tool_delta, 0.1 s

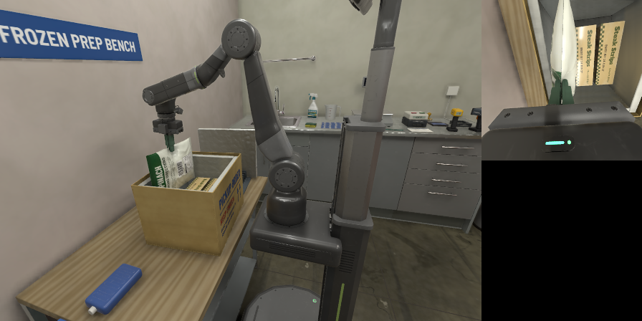R -311 292 887, -6 100 2, 96 6 -26, 2. Base. Camera 650, -2 38 93, 100 5 0

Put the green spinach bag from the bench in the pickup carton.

R499502533500500499502 B500500500
